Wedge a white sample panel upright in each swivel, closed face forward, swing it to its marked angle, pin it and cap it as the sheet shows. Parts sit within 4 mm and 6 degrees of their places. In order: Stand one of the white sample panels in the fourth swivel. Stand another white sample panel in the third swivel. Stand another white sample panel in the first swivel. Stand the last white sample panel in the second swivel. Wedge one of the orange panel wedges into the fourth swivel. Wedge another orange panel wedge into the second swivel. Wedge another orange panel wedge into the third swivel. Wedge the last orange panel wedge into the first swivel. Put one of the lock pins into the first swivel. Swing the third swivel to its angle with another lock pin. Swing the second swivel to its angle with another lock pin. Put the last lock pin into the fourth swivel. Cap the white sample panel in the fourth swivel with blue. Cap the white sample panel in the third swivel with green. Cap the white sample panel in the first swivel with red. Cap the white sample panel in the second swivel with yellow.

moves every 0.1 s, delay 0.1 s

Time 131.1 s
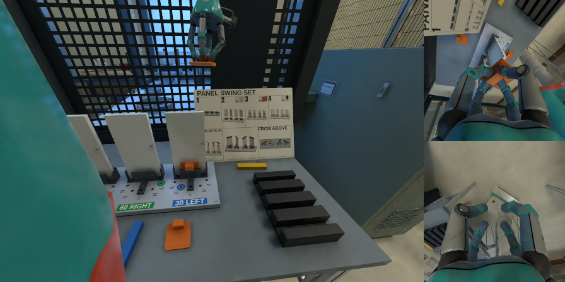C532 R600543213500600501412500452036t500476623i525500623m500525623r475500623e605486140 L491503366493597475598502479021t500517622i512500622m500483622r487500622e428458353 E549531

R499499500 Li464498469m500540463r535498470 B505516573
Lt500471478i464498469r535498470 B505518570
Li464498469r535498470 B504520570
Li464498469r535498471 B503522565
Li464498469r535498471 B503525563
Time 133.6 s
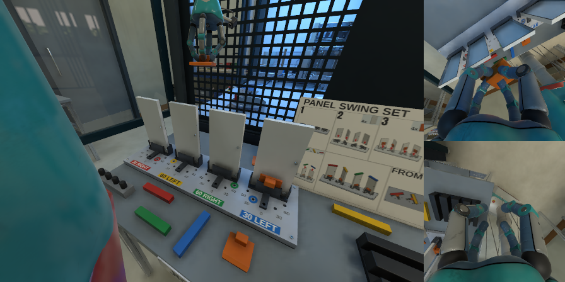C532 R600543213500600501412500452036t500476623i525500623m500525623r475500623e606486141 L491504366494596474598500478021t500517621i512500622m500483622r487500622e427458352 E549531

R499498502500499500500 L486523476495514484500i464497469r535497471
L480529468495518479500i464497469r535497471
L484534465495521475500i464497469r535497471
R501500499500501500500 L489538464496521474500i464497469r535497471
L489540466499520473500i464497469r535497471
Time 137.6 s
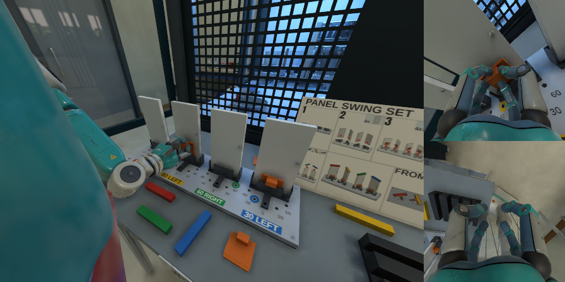C532 R600543213500600501412500452036t500476623i525500623m500525623r475500623e605485141 L471572359548512587588500452021t500517621i512500622m500483622r487500622e399513332 E549531

L499511499i464497469m501540461r534497472
L500511499i464497469m501540461r534497472
L500509500i464497469m501540461r534497472
L500507500i464497469m501540461r534497472
L500504500i464497469m501540461r534497472
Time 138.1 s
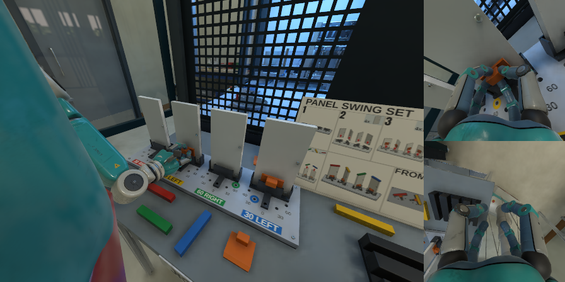C532 R600543213500600501412500452036t500476623i525500623m500525623r475500623e605485141 L471578359548512587588500452021t500517621i512500622m500483622r487500622e401517330 E549531

Li464497469m501540461r534497472
Li464497469m501540461r534497472
Li464497469m501540461r534497473
Li464497469m501540461r534497473
Li464497469m501540461r534496473
Li464497469m501540461r534496473
Lt500482490i477498486m501527482r521498487
Lt500498499i497500499m500503499r502500499
Lt500501500i501500500m500499500r499500500
Lt500502500i502500499m500498500r498500500
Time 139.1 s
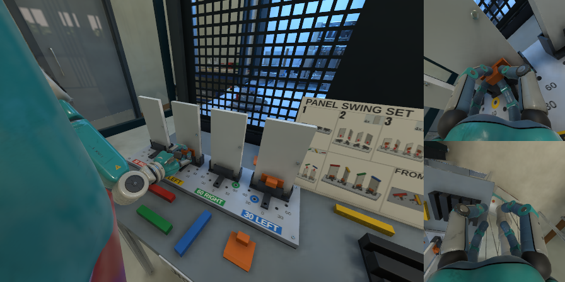C532 R600543213500600501412500452036t500476623i525500623m500525623r475500623e605485141 L471578359548512587588500452023t500518622i513500623m500482622r486500622e401517330 E549531

Lt500503499i502500499m500498499r497500500
Lt500505500i507500500m500496500r491500501
Lt500506501i511500500m500495500r489500501
Lt500503501i508500500m500497501r487500502
L498498498t500500501m500498501r489500502
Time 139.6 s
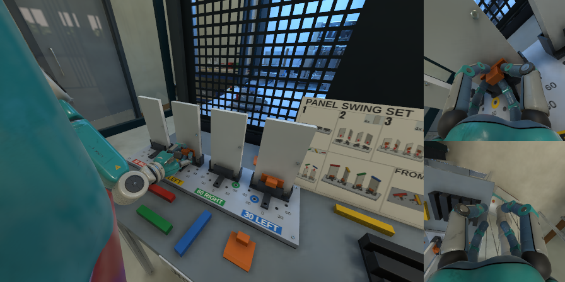C532 R600543213500600501412500452036t500476623i525500623m500525623r475500623e605485141 L471578359548512587588500452035t500525622i522500623m500477622r479500622e401517330 E549531

L496496493r490500502
L493493487
L490488482498499500500r497500500
L492486480492496500500r503500500
L501486481483492501500r505500500
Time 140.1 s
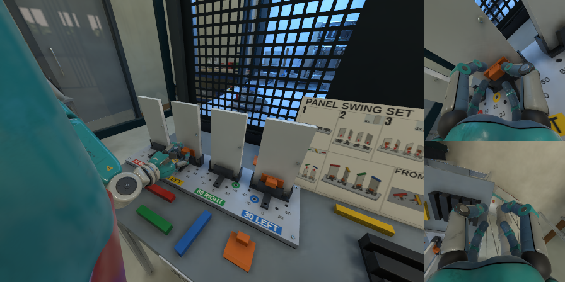C532 R600543213500600501412500452036t500476623i525500623m500525623r475500623e605485141 L468575354547514587588499452036t500524623i525500623m500475623r470500624e398515329 E549531

L513487483475490501500
L525489484470491500500
L533489484469493500500
L536487483469494501500
L537485482469494502500r501500500
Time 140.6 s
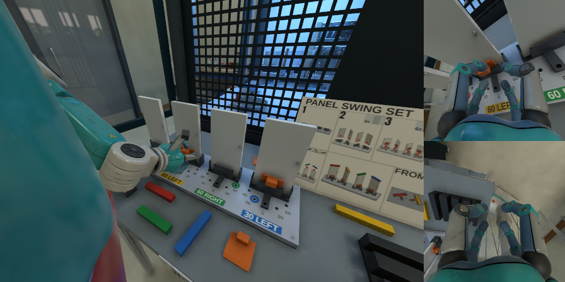C532 R600543213500600501412500452036t500476623i525500623m500525623r475500623e605485141 L479570343533557575594481473036t500524623i525500623m500475623r474500624e403511335 E549531

L537482480470495502500
L536477477471496503500
L533473475472496504500
L531468473474496504500
L529464473476497505500e542492515
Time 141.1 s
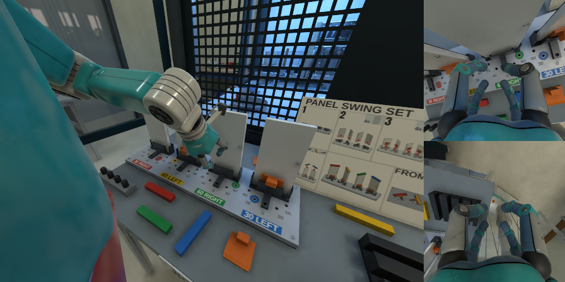C532 R600543213500600501412500452036t500476623i525500623m500525623r475500623e605485141 L498559331524589538597477493036t500524623i525500623m500475623r475500624e422511344 E549531

L527462472477497505500e543484516
L525461473479497505500e542480515
L523461473480497505500e541480511
L522459473481496506500e540478509
L521460473482496506500e537476507
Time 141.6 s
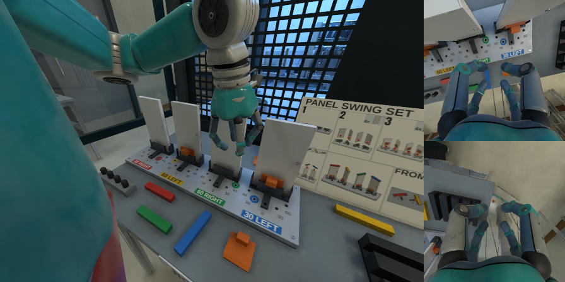C532 R600543213500600501412500452036t500476623i525500623m500525623r475500623e605485141 L512539316514599502599486507036t500524623i525500623m500475623r475500624e445501351 E549531

L519462475484496506500
L515467478486496505500
L511476484490497504500e517485502
L507484490494498502500e511483502
L504490494496499501500e505492501
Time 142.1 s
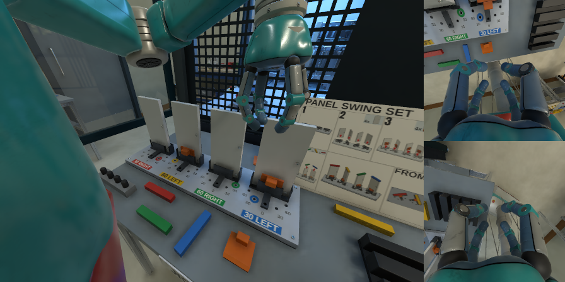C532 R600543213500600501412500452036t500476623i525500623m500525623r475500623e605485141 L520523304506597478599498515036t500524623i525500623m500475623r475500624e458491352 E549531

L501495496e502499500
hold
hold
L500499499500499500500
R500499499 B500501494
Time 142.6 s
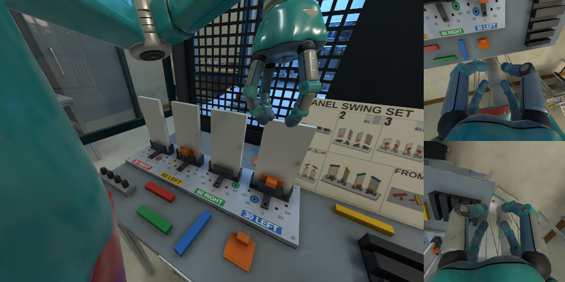C532 R600543213500600501412500452036t500476623i525500623m500525623r475500623e605486141 L521521303505597476599499516036t500524623i525500623m500475623r475500624e459491352 E549531

L500499499500500500500 B500501482
B500500466
B500500453
R499499498 L500498499 B500498444
B500497435
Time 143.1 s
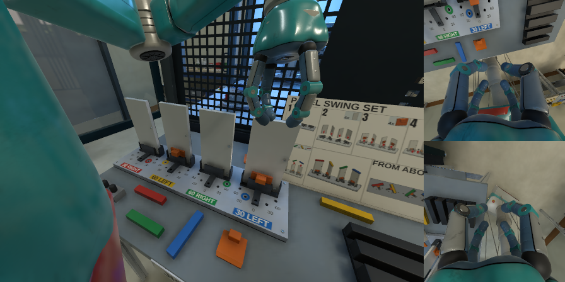C531 R600543213500600501412500452036t500476623i525500623m500525623r475500623e603486138 L521521303505597476599499516036t500524623i525500623m500475623r475500624e463491352 E549531

L501499500 B501495428
R500498499 B501493426
B501491428
R500499500 B501489432
B501486440
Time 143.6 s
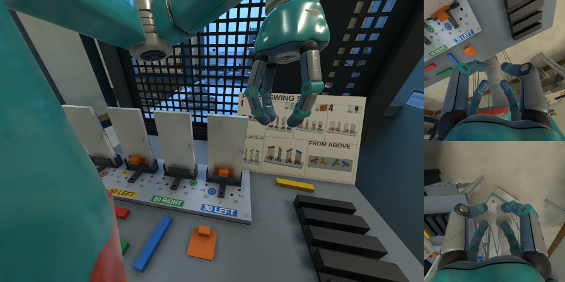C532 R600543212500600501412500452036t500476623i525500623m500525623r475500623e605485140 L521521303505597476599499517036t500524623i525500623m500475623r475500624e460491352 E549531

B500484451
B501482461
B501481473
R500499501 L500499500 B501479489
hold
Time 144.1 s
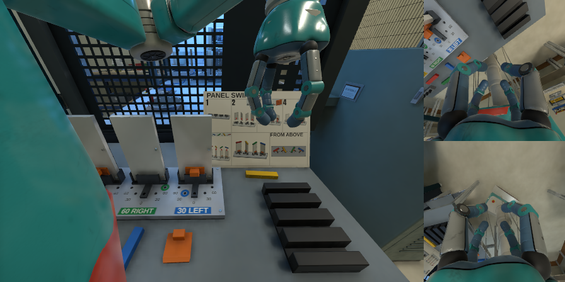C531 R600543212500600501412500452036t500476623i525500623m500525623r475500623e605485140 L521521303505597476599499516036t500524623i525500623m500475623r475500624e460491352 E549531

L497498499
hold
hold
hold
L496500506500498502500t500502500i502500501m500498500r498500500 B500500500
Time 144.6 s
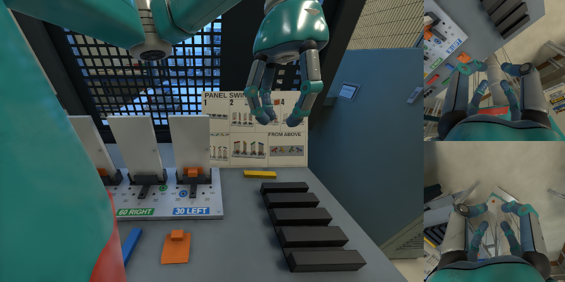C532 R600543213500600501412500452036t500476623i525500623m500525623r475500623e605485140 L521521303505597476599499517036t500524623i525500623m500475623r475500624e459491352 E549531

L491500514499495504500
L486501526498491506500t500502500
L480502536498487508500i501500500
L475503543498484510500
L473503546497483510500
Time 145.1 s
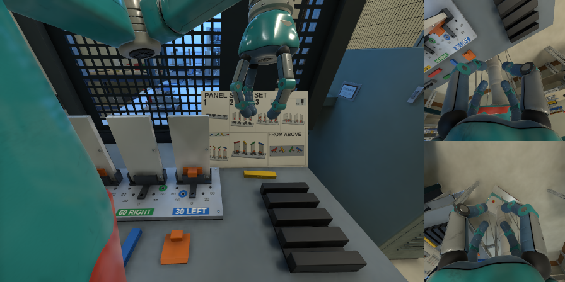C532 R600543213500600501412500452036t500476623i525500623m500525623r475500623e605485140 L514522316499596473594510532040t500527623i526500623m500473623r473500624e447489354 E549531

L472503547497482509500
L471504546498482509500
L470505545498482508500
L469508543498481508500
L467514540498481508500
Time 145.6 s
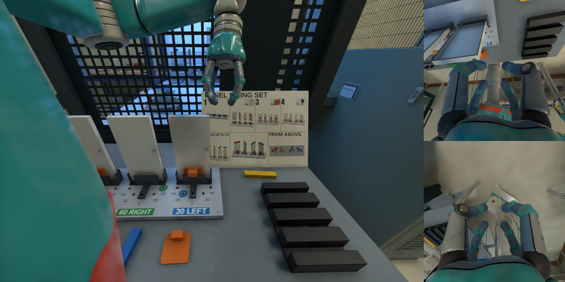C532 R600543213500600501412500452036t500476623i525500623m500525623r475500623e605485140 L498525341493594467575527560040t500527623i527500623m500473623r473500624e429485354 E549531

L466519537498481507500
L465524533499482507500
L465529528500483507500
L466534524500484507500e482502494
L467536523500484506500e486503495
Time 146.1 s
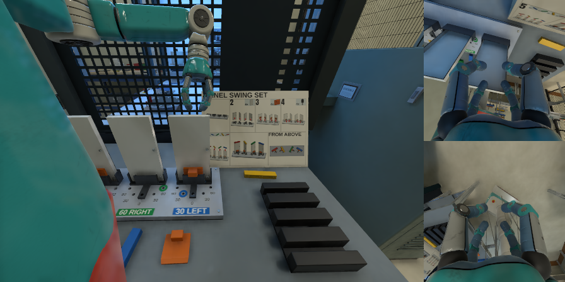C532 R600543213500600501412500452036t500476623i525500623m500525623r475500623e605485140 L480538359493592462546537580040t500527623i527500623m500473623r473500624e417485351 E549531

L469538523502484506500e488505495
R499499499 L471539523503484505500
L476540525505483503500
L482541527507481502500
L491541526508480501500
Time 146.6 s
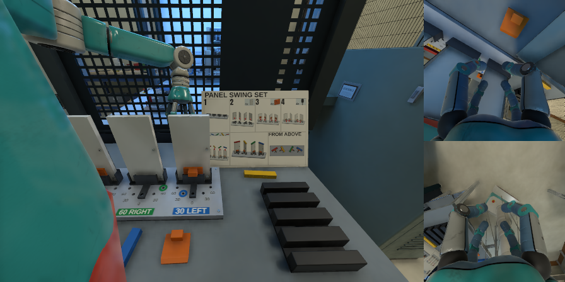C532 R600543213500600501412500452036t500476623i525500623m500525623r475500623e605485140 L466558371496593463519537591040t500527623i527500623m500473623r473500624e412488349 E549531

L500539524508481500500
L505531517507484501500
R500499500 L504522509504488501500
L502513503502492501500
L500507500501496501500
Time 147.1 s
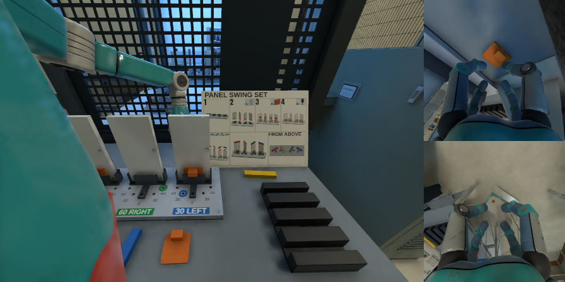C532 R600543213500600501412500452036t500476623i525500623m500525623r475500623e605485140 L465577382504597474488526596040t500527623i527500623m500473623r473500624e416499347 E549531

L500502499
hold
hold
hold
hold
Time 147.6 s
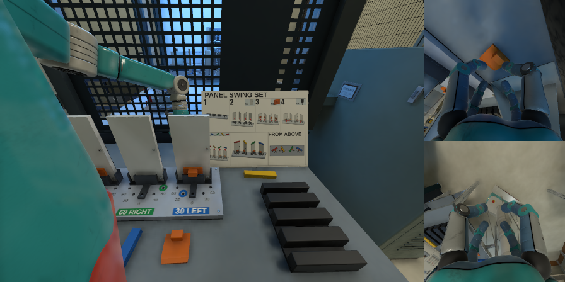C532 R600543213500600501412500452036t500476623i525500623m500525623r475500623e605485140 L466579382504597475486525596040t500527623i527500623m500473623r473500624e417499347 E549531

L500506499500499500500
L499514498499499501500
L499519498499499501500
L500520499
L500519499
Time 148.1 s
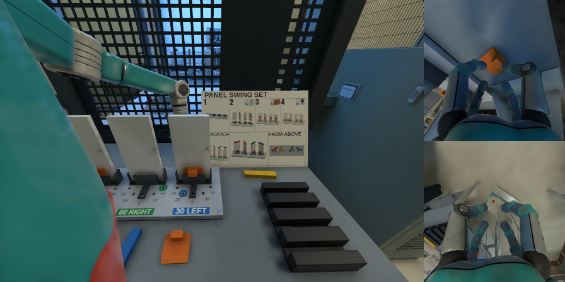C532 R600543213500600501412500452036t500476623i525500623m500525623r475500623e605485140 L466585382504597474484526595040t500527623i527500623m500473623r473500624e420504346 E549531

L499517499
L499512500
L500507500
hold
hold
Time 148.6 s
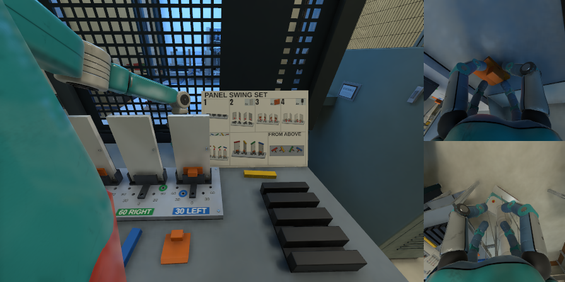C532 R600543213500600501412500452036t500476623i525500623m500525623r475500623e605485140 L466593381504596474484526595040t500527623i527500623m500473623r473500624e422508345 E549531

L499498500
hold
hold
hold
Lt500495500i495500500m500506500r506500500
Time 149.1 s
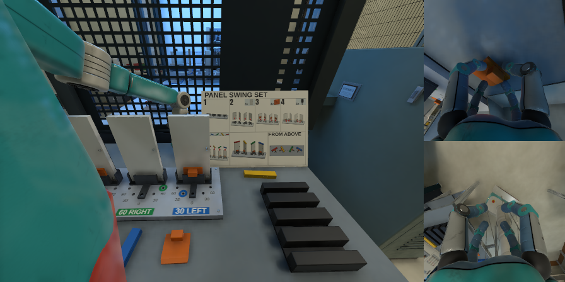C532 R600543213500600501412500452036t500476623i525500623m500525623r475500623e605485140 L466592382504597474484526595040t500527623i527500623m500473623r473500624e422508345 E549531

hold
Lt500495500i495500500m500506500r506500500
Lt500495500i494500500m500506500r506500500
Lt500495500i494500500m500506500r506500500
Lt500495500i494500500m500506500r507500500
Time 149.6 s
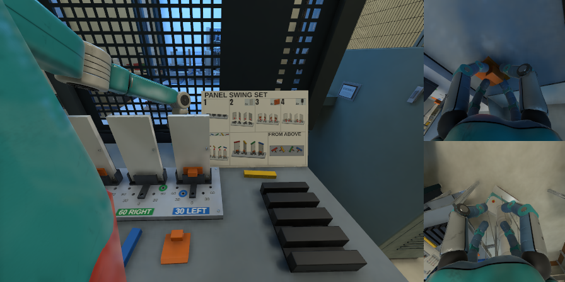C532 R600543213500600501412500452036t500476623i525500623m500525623r475500623e605485140 L466592382504597474484526595025t500520623i520500624m500481624r480500624e422508346 E549531

Lt500495500i499500499m500506499r502500499
Lt500495500m500506500
Lt500500499m500506500
Lt500493496i488500495m500509495r513500494
Lt500481488i471500483m500526481r530500482
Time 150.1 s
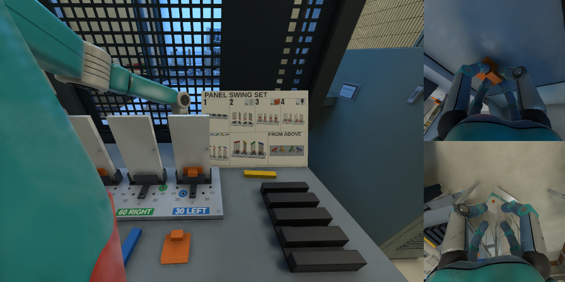C532 R600543213500600501412500452036t500476623i525500623m500525623r475500623e605485140 L466592382504597474484526595016t500516623i520500623m500487625r481500624e422508346 E549531

Lt500472480i460500469m500536466r541500467
L500495500t500470477i458500464m500538463r542500462
L500489500t500471478i459500465m500537464r542500463
L499480499499500500500
L498472496498499500500
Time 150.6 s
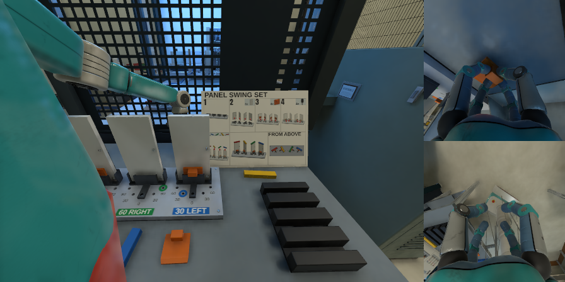C532 R600543213500600501412500452036t500476623i525500623m500525623r475500623e605485140 L466590382504597474484526595011t500514622i518500623m500489622r484500623e421505346 E549531

L496462493497499501500
L495454488495500503500e485471505
L496449485494501504500
L500449483495501504500
L504449482496501503500
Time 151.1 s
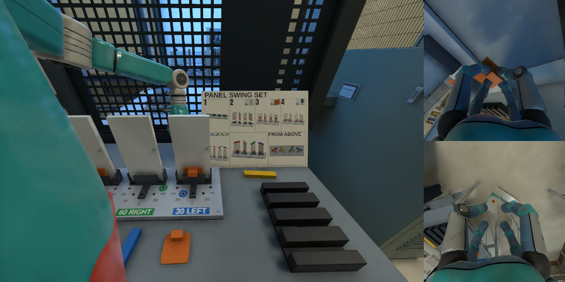C532 R600543213500600501412500452036t500476623i525500623m500525623r475500623e605485140 L464570377500595468483531593011t500514622i518500623m500489622r484500623e414494348 E549531

L509450482497502503500
L514451481
L519453481499501501500
L520454480500501501500
L521455478501501500500
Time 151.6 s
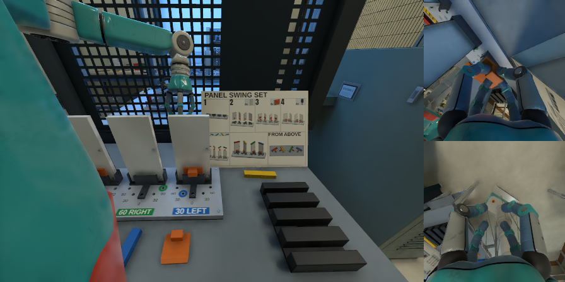C532 R600543213500600501412500452036t500476623i525500623m500525623r475500623e605485140 L471542366495593465483534593011t500514622i518500623m500489622r484500623e412480349 E549531

L521456475502500499500
L522458473502500499500
L521460470502500498500e508486504
L521461468502499497500
L519463468502499497500
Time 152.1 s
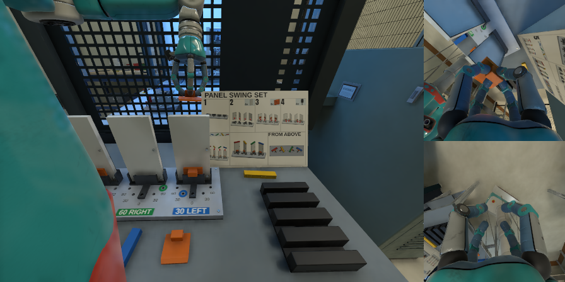C532 R600543213500600501412500452036t500476623i525500623m500525623r475500623e605485140 L483520352497595469484530594011t500514622i518500623m500489622r484500623e414473351 E549531

L517466469503499497500
L514472473502499497500
L510479480501499497500
L506486488501500497500
L503491493
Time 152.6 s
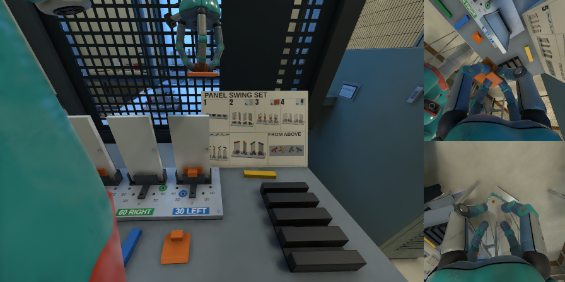C532 R600543213500600501412500452036t500476623i525500623m500525623r475500623e605485140 L491505338503596473484527595011t500514622i518500623m500489622r484500623e419470352 E549531

L501495496500500499500
hold
Li459501465r541501464
hold
hold
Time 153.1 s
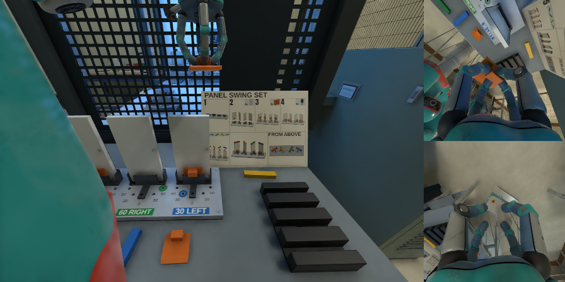C532 R600543213500600501412500452036t500476623i525500623m500525623r475500623e605485140 L491504337504596474484527595011t500514622i518500623m500489622r484500623e419470352 E549531

B500500502
B500500508
B500500518
L499498499 B500500529
R499498500 L498498499 B500501537
